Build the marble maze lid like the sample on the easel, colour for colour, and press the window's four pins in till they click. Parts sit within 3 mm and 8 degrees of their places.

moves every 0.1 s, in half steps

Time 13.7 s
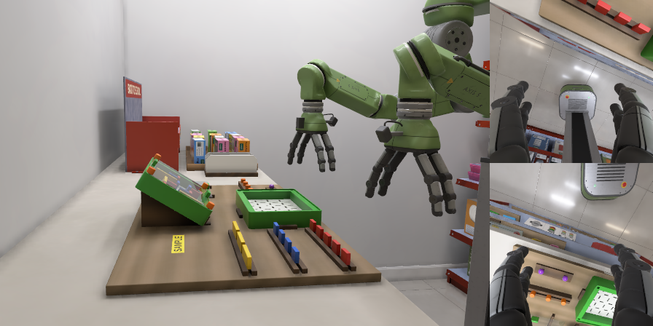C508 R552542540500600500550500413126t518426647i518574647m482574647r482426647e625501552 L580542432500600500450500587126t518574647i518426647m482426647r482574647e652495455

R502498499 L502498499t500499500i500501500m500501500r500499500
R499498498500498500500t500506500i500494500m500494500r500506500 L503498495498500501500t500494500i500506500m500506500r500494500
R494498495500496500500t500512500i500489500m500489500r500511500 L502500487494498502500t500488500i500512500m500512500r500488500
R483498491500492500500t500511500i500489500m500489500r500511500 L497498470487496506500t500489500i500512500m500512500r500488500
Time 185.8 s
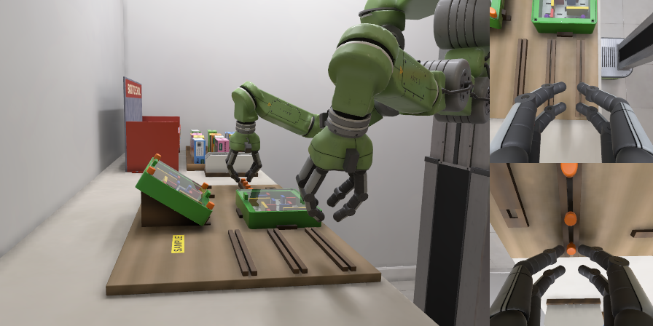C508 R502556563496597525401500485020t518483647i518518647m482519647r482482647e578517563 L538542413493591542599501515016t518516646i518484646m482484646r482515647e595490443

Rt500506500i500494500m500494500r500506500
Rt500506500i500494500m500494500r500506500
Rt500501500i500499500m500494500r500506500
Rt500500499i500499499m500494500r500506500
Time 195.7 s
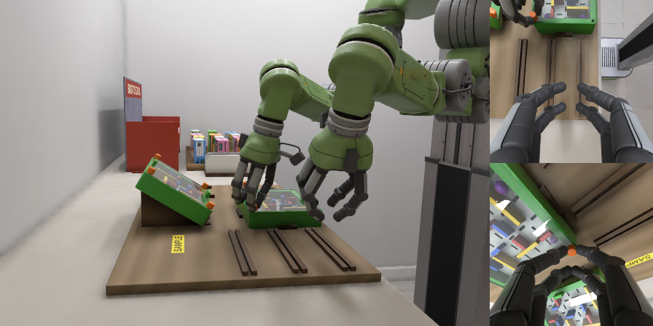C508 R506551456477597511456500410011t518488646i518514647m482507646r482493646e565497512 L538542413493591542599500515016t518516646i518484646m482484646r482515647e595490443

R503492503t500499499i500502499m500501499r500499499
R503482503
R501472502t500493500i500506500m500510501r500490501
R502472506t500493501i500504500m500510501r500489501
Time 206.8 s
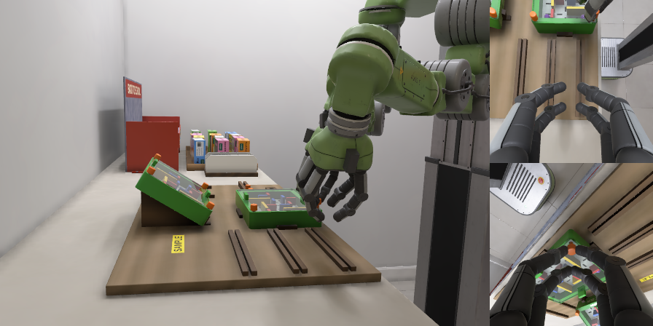C508 R540548462479597515441499419008t518489646i518513646m482505645r482495645e585508521 L538542413493591542599500515016t518516646i518484646m482484646r482515647e595490443

R503508503
R504510505
R502510506
R502512506
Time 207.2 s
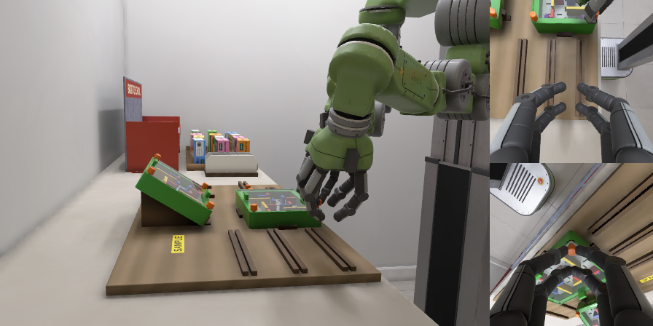C508 R541549462479597514441499419008t518489646i518513646m482505645r482495645e585508521 L538542413493591542599501515016t518516646i518484646m482484646r482515647e595490443

hold
hold
hold
Rt500524487i500466480m500469479r500532478
R502506506t501529482i500459472m500462470r500539470
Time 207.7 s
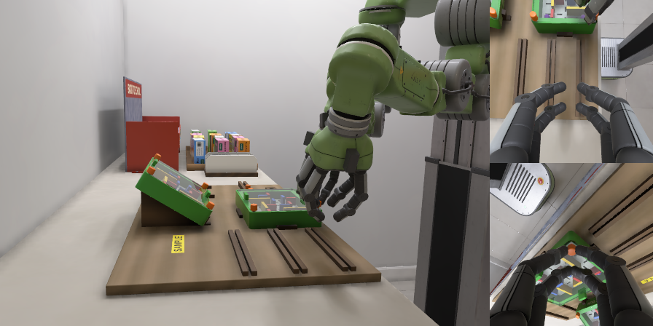C508 R540550462479597514441499419008t518489646i518513646m482505645r482495645e585509522 L538542413493591542599501515016t518516646i518484646m482484646r482515647e595490443

R502508506t501530481i500458471m500461469r500539469
R501510504
R504512505t500529482
R502516506
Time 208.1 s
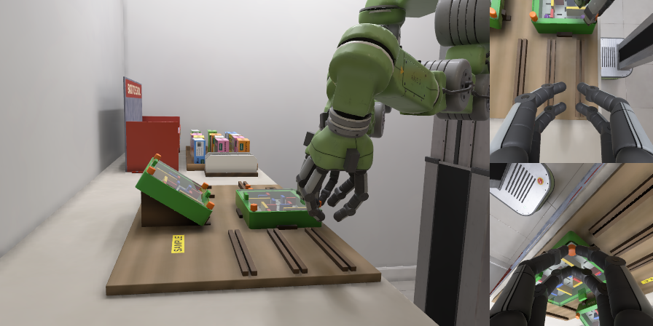C508 R541550463479597514441499419007t519490645i518513645m482505645r482495645e585509522 L538542413493591542599501515016t518516646i518484646m482484646r482515647e595490443

R502520506
R502524508
R502528508
R500530508
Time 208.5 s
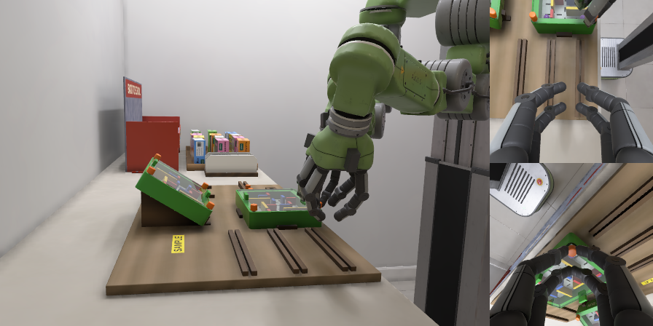C508 R541551462479597513441498419007t518490645i518513645m482505645r482495645e585510522 L538542413493591542599501515016t518516646i518484646m482484646r482515647e595490443

R499532511
hold
hold
R502522506
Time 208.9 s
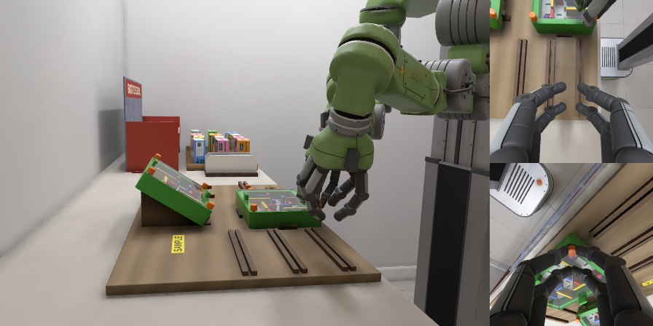C508 R541552462479597513442498419007t518490645i518513645m482505645r482495645e585510522 L538542413493591542599501515016t518516646i518484646m482484646r482515647e595490443

R502514506
R501508504
R501502502t500523488i500467481m500469479r500531479
R502500501t500508496i500488495m500488494r500512494
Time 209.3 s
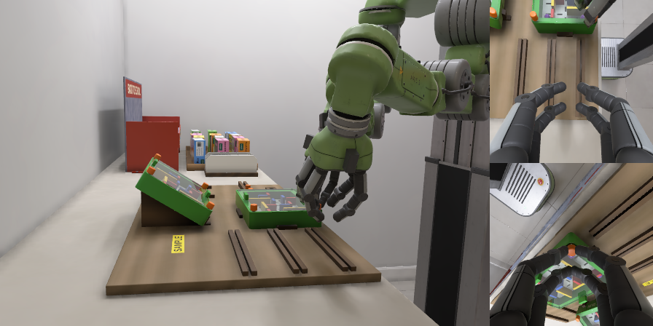C508 R540551462479597514441499419007t518490645i518513645m482505645r482495645e585510522 L538542413493591542599500515016t518516646i518484646m482484646r482515647e595490443

R502498501t500500499i500500501m500501500r500499500
Rt500499500i500501500
R502498501t500499500i500501500m500501500r500499500
R502490501t500499499i500502499m500501499r500499499
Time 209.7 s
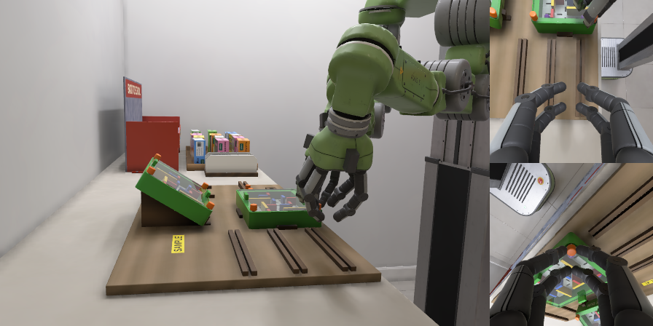C508 R540551462479597515441500419012t518487646i518515646m482507646r482493646e585509521 L538542413493591542599500515016t518516646i518484646m482484646r482515647e595490443

R503480503t500499499
R501474504t500494500i500506500m500509500r500491500
R501474504i500505501m500511501r500489501
R498482509500502500500t500496501i500503501
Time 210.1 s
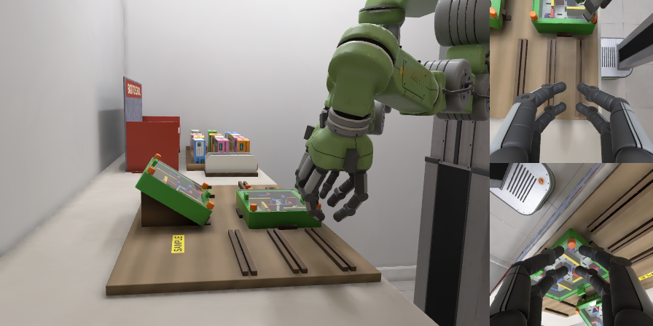C508 R540546462479597515441499419022t518481645i518520646m482515645r482485646e585507521 L538542413493591542599500515016t518516646i518484646m482484646r482515647e595490443

R494494521500506500500t500499501m500506501r500494501
R484500538500512500500m500503501
R477498555500516500500
R470500576502520499500
